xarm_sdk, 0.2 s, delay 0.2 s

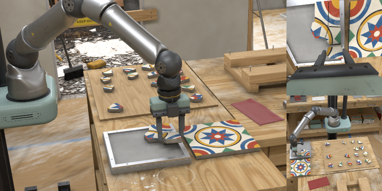R 478 -478 66, 0 0 -100, 100 0 0, 54. Base. Camera 200 -1729 723, 15 91 -38, 98 -18 -5
arm.set_servo_cartesian([478.0, -477.9, 65.6, -180.0, 0.1, 90.1])
arm.set_gripper_position(414)
base.move(0.0, 0.0, 0.0)

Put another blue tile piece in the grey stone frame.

arm.set_servo_cartesian([477.3, -481.1, 64.7, -180.0, 0.1, 89.9])
arm.set_gripper_position(329)
base.move(0.0, -0.1, 0.0)
